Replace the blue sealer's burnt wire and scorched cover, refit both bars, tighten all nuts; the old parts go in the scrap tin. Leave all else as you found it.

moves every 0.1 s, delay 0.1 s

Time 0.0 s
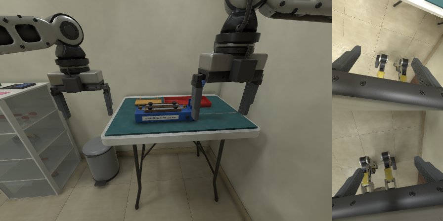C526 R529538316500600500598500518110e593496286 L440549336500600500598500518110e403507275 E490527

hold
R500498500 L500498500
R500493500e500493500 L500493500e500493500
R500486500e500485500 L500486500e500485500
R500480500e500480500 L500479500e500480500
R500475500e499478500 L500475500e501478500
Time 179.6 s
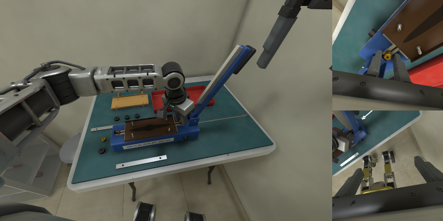C547 R556531303500600500599500485110e607489253 L513604330520598504433511574025e431549314 E509547

hold
hold
hold
L500500500497488499500
L500500500493466498500
L500500500489450498500
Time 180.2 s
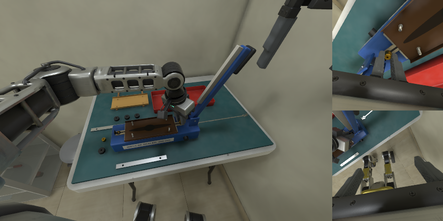C547 R556531303500600500599500485110e607489253 L513604330520598504423513563014e431549314 E509547

L500500500488445497500e500505499
L500500500488444497500
L500500500488444497500
L500500500488444497500
L500500500488444497500
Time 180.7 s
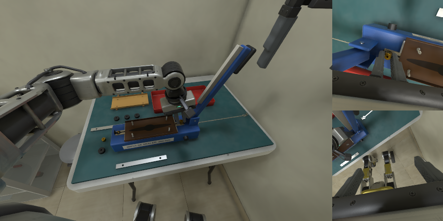C547 R556531303500600500599500485110e607489253 L513604330520598504409520463014e432553313 E509547

L500501500488444497500e500507498
L500501500489444497500
L500501500489444498500
L500501500488445498500
L500501500488445498500
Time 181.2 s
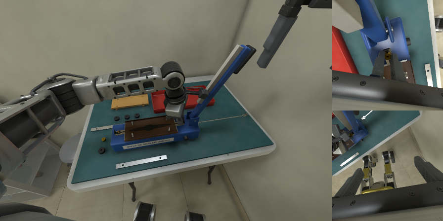C547 R556531303500600500599500485110e607489253 L513604330520598504489507401014e432558312 E509547

L500501500488444498500
L500501500488444497500e501508497
L500500500488444497500
L500500500488444497500
L500500500487444497500
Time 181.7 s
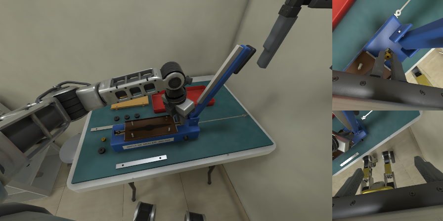C547 R556531303500600500599500485110e607489253 L513604330520598505580487442014e433563310 E509547

L500501500488444497500
L500501500488444497500
L500501500488444497500e503511495
L500501500488444497500
L500501500491457498500
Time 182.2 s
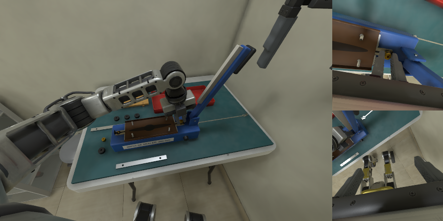C547 R556531303500600500599500485110e607489253 L513604330520598504588481544014e436569307 E509547

L500501500496479499500
hold
hold
L500501500500501499511
hold
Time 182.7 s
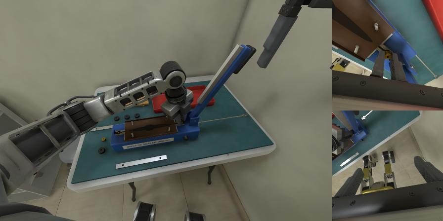C547 R556531303500600500599500485110e607489253 L513604330520598504571483568015e436571307 E509547

hold
hold
L500500500501504501500
L500500500505523501500
L500500500509544502500
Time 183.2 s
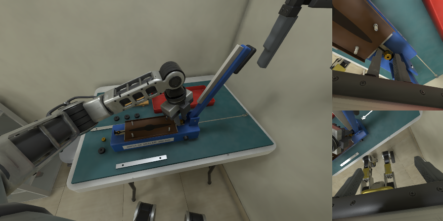C547 R556531303500600500599500485110e607489253 L513604330520598504576482563025e436570307 E509547

L500500500511554502500
L500500500512556502500e494486506
L500500500512556502500
L500499500512556502500
L500500500511555502500
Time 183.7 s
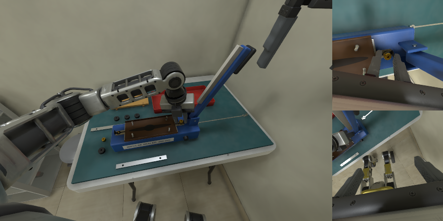C547 R556531303500600500599500485110e607489253 L513604330520598504592482466025e433563310 E509547

L500500500511555502500
L500500500512556503500
L500500500512556503500
L500500500511556502500e497488504
L500500500511555502500
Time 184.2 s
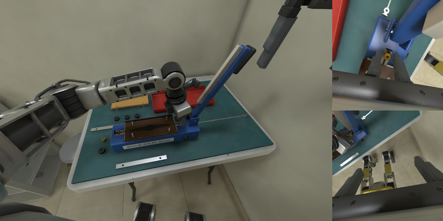C547 R556531303500600500599500485110e607489253 L513604330520598504515501401025e432558312 E509547

L500500500512555502500
L500500500512556502500
L500500500512556502500
L500500500512556502500
L500499500512556502500
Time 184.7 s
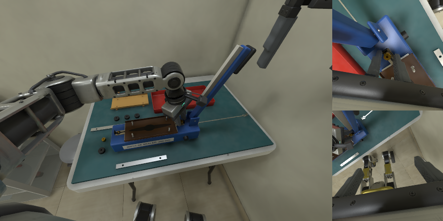C547 R556531303500600500599500485110e607489253 L513604330521598504423519439025e431554313 E509547

L500500500511556503500e500489503
L500500500511555503500
L500500500512555502500
L500500500512556502500
L500500500511552502500
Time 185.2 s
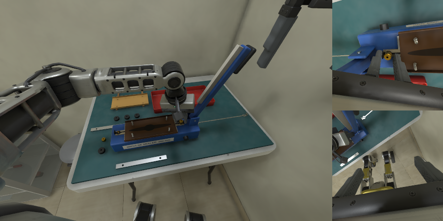C547 R556531303500600500599500485110e607489253 L513604330520598504406518530025e431550314 E509547

L500500500506533501500
L500500500502512500500
hold
hold
L500500500500499500475
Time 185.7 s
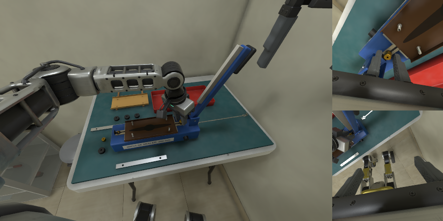C547 R556531303500600500599500485110e607489253 L513604330521598504433511574025e431548314 E509547

hold
hold
hold
L500500500497488500500
L500500500493466499500
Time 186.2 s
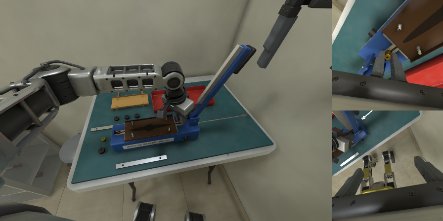C547 R556531303500600500599500485110e607489253 L513604330520598504428512568014e431549314 E509547

L500500500489450498500e500504499
L500500500488445497500
L500500500488444497500
L500500500488444497500
L500500500488444497500
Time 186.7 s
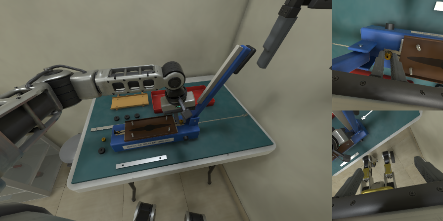C547 R556531303500600500599500485110e607489253 L513604330520598504406520473014e432552314 E509547

L500500500488444497500e499507498
L500500500489444497500
L500501500489444498500
L500501500488444498500
L500501500488444497500
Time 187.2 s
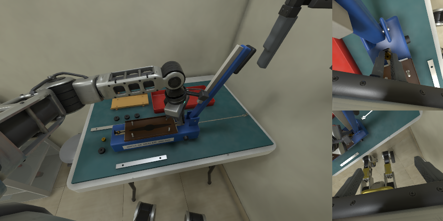C547 R556531303500600500599500485110e607489253 L513604330520598504479508403014e432557312 E509547

L500501500488444497500e501507498
L500501500488445498500
L500501500488445498500
L500500500488444497500
L500500500488444497500
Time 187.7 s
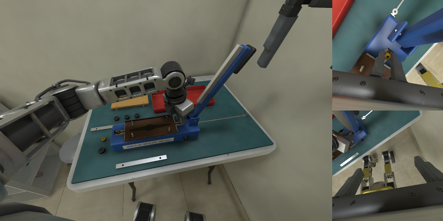C547 R556531303500600500599500485110e607489253 L513604330520598505574488433014e433561311 E509547

L500500500487444497500
L500501500487444497500
L500501500488444497500e502510495
L500501500489444497500
L500501500489444497500
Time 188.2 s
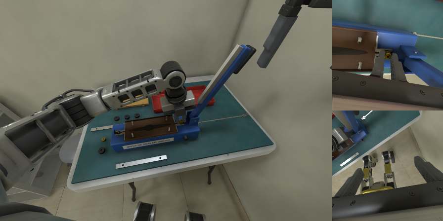C547 R556531303500600500599500485110e607489253 L513604330520598504592480534014e435568308 E509547

L500501500491457497500
L500501500495479498500
hold
hold
L500501500500501500511
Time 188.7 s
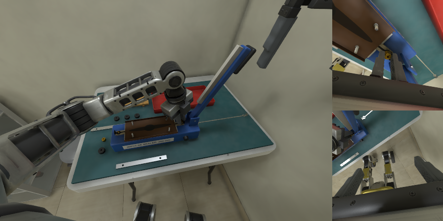C547 R556531303500600500599500485110e607489253 L513604330521598504571482568014e436571307 E509547

hold
hold
hold
L500500500501504500500
L500500500505523501500
L500500500510544502500
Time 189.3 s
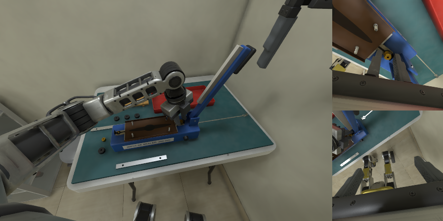C547 R556531303500600500599500485110e607489253 L513604330521598504576482563025e436570307 E509547

L500499500511554502500e495485507
L500500500511555502500
L500500500512555502500
L500500500512556502500
L500499500511556503500
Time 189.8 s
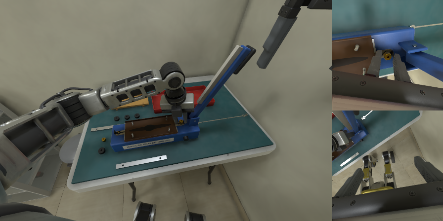C547 R556531303500600500599500485110e607489253 L513604330521598504592482466025e433563310 E509547

L500500500511556503500
L500500500512556502500
L500500500512556502500e497489504
L500500500511555502500
L500500501511555502500
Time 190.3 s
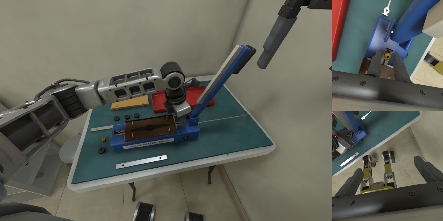C547 R556531303500600500599500485110e607489253 L513604330520598504515501401025e432558312 E509547

L500500500512556502500
L500500500512556502500
L500500500512556502500e499489503
L500500500512556502500
L500500500512555502500
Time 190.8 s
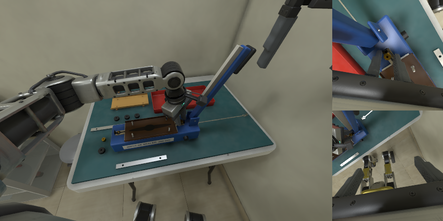C547 R556531303500600500599500485110e607489253 L513604330521598504423519440025e431553313 E509547

L500500500511555503500
L500500500511556503500
L501499500512556502500
L500500500512556502500
L500500500511552502500e499491502
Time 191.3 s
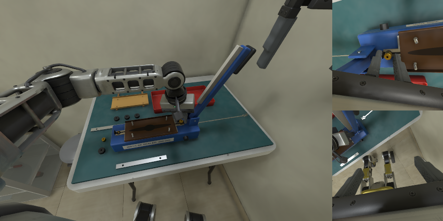C547 R556531303500600500599500485110e607489253 L513604330520598504410517541025e431549314 E509547

L500500500507532501500
L500500500502512500500
L500500500500502500500
hold
L500500500500499500475
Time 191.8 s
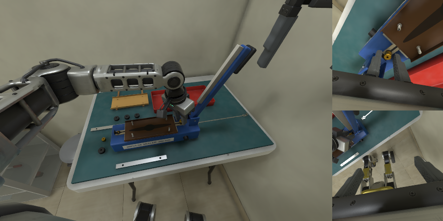C547 R556531303500600500599500485110e607489253 L513604330521598504433511573025e431547315 E509547

hold
hold
hold
L500500500499496500500
L500500500495477499500
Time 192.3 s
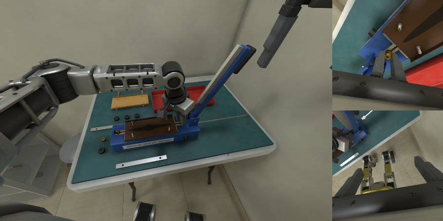C547 R556531303500600500599500485110e607489253 L513604330520598504432511573014e431547315 E509547

L500500500490456498500
L500500499488446497500
L500500499488445497500
L500500499488445497500
L500500499488444497500e500504499
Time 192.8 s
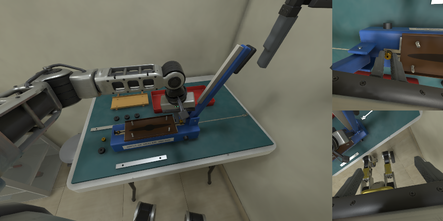C547 R556531303500600500599500485110e607489253 L513604330520598505403520484014e432551314 E509547

L500500499488444497500
L500500499488444497500
L500501499488444497500
L501501500488445497500
L501501500488445497500
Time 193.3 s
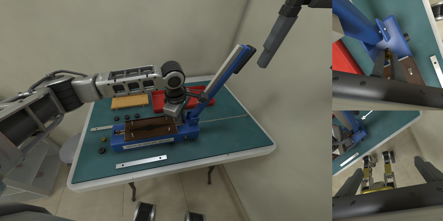C547 R556531303500600500599500485110e607489253 L513603330520598504469510406014e432555313 E509547

L501501500488444498500
L500501500488444498500
L501501500488444497500e501508497
L501500500488444497500
L501500500488444497500
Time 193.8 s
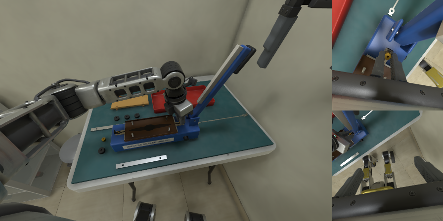C547 R556531303500600500599500485110e607489253 L513604330520598505567490426014e433560311 E509547

L500500500488444497500
L500501500488444497500
L500501500488444497500e502510496
L500501500488444497500
L500501500488445497500
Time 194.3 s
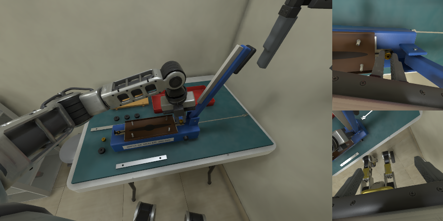C547 R556531303500600500599500485110e607489253 L513603330520598504595480524014e435566309 E509547

L500501500489448497500
L500501500493467498500
hold
hold
L500501500500500500500
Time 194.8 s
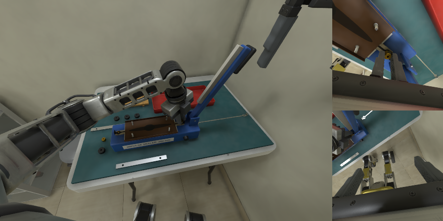C547 R556531303500600500599500485110e607489253 L513603330520598504571483568014e436570307 E509547

hold
L500501500500500500511
hold
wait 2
L500500501501504500500
L500500501505524501500
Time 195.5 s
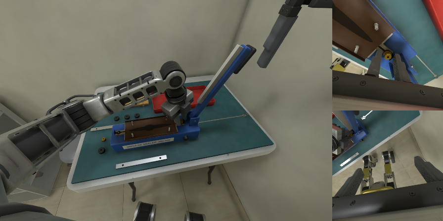C547 R556531303500600500599500485110e607489253 L513604330520598504571483568025e436570307 E509547

L500500500509544501500
L500500500511554502500e493486506
L500499500512556502500
L500499500512556502500
L500500500511555502500
